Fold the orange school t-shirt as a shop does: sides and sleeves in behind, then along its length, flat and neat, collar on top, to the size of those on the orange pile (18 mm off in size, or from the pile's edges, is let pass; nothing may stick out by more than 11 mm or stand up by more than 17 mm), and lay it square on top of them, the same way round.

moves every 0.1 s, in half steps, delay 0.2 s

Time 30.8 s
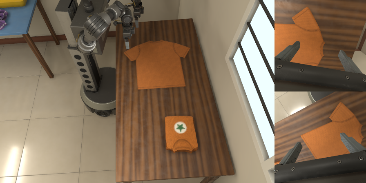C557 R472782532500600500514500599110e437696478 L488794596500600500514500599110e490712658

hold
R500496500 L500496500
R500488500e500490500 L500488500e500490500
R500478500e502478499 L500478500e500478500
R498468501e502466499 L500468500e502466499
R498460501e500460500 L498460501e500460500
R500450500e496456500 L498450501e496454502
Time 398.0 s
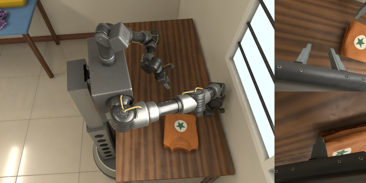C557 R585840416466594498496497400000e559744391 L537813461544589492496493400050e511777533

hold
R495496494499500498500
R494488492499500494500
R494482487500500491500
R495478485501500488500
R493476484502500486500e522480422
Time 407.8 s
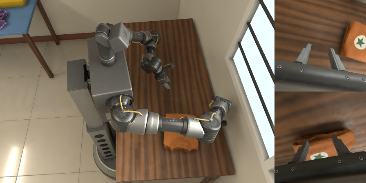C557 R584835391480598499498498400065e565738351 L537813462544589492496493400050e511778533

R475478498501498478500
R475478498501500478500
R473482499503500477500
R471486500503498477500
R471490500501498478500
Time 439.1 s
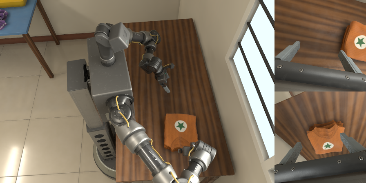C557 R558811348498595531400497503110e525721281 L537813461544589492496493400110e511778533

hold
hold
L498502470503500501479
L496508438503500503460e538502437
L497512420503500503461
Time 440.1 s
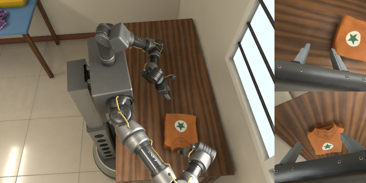C557 R557811347498595531400497503110e525721280 L536816442541591495496497400049e516784513

L497516444503500503500e442552425
L499520430503500503500e479522424
L500522432503500503500e502506436
L497524440503500503500e504500446
L496524451502500504500e502500455
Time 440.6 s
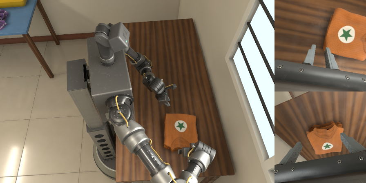C557 R557811347498595531400497503110e525721280 L535819428538592498496499400026e496804495

L498524461502498504500
L499524470502500504500
L500524476
L499524483501500502500
L498522490
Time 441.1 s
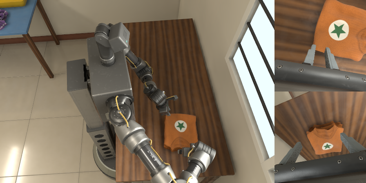C557 R557811347498595531400497503110e525721280 L535826415535594501497502400026e496804483

L499520494
L501518497500500500500
L499516498
L499514498
hold
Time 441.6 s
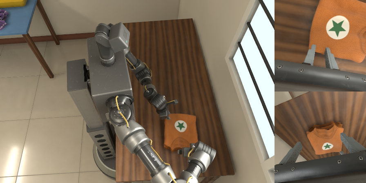C557 R557811347498595531400497503110e524721280 L535832412534594502497503400026e494805481

hold
L501500502
L501502502
L501504502
L501506502
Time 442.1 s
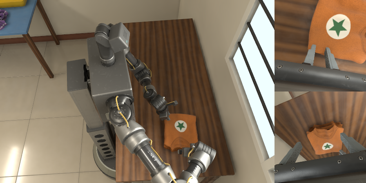C557 R557811347498595531400497503110e524721280 L535834412534594502497503400026e494805481

L501510502
L500512500
L500512500
L502512499
L503514501
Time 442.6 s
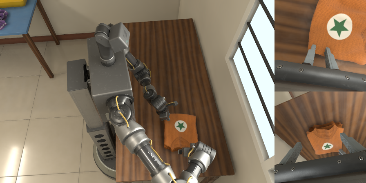C557 R557811347498595531400497503110e524721280 L535836412534594502497503400026e493806481

L501514502
L501514502
L500514500
L500514500
L500512500
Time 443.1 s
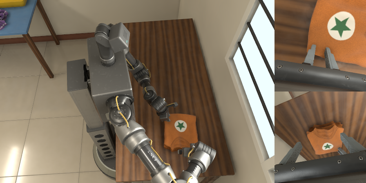C557 R557811347498595531400497503110e524721280 L536840412534594502497503400026e491807482

L500510500
hold
hold
hold
L500502500
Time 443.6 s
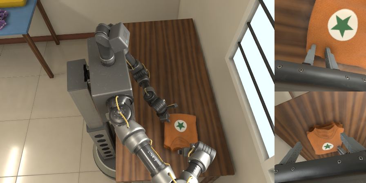C557 R557811347498595531400497503110e524721280 L536843412534594502497503400026e490807482

hold
L500504500
hold
L499502503
hold
hold
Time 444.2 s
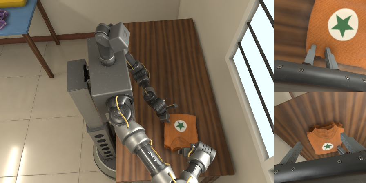C557 R557811347498595531400497503110e524721280 L536843412534594502497503400026e490807482

hold
L500494500
L500488500
L500482500
L501478502
L501476502
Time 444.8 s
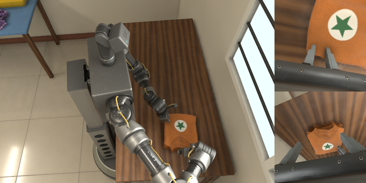C557 R557811347498595531400497503110e524721280 L536842412534594502497503400026e490807482

L501474502
L501474502
L499474503e517490499
L499474503e517490499
L499476503
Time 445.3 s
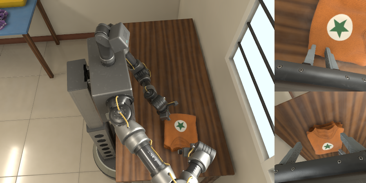C557 R557811347498595531400497503110e524721280 L536836413534594502497503400026e492806482

L501478502
L500480504
L500482504
L499488503
L500494500
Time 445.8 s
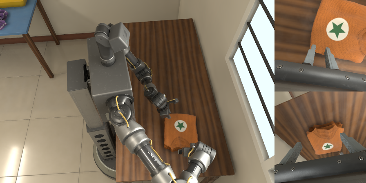C557 R557811347498595531400497503110e525721280 L536829413534594501497503400026e495804481

L500498500
hold
hold
L500494509500500500509
L499486518499500498518
L501482526498500496500
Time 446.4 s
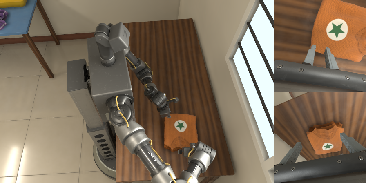C557 R557811347498595531400497503110e525721280 L536828414534594502497503400026e496804481

L502480530498500496519
L501478537498500496500
L502478543498500496510
L502478549496500495500
L500478555496500495509e477510541
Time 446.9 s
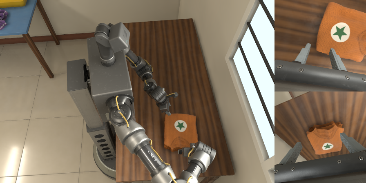C557 R557811347498595531400497503110e525721280 L536823421537593500497502400054e497804488

L500478564497500497500e460518538
L502480567498500496509e458516539
L502482569498500495500
L501484572496500495509
L500486572497500497500
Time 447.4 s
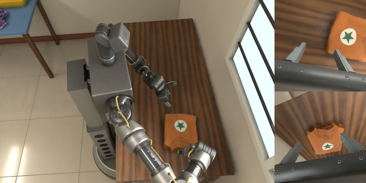C557 R557811347498595531400497503110e524721280 L536817434539592497497498400080e490807499

L500488574497500497510
L501490570497500497500
L503492565497500497509
L502494558
L501496546499500498500
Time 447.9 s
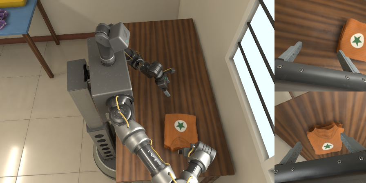C557 R557811347498595531400497503110e525721280 L537813455543590493496494400101e480808512

L502498528
L500500511
hold
hold
hold
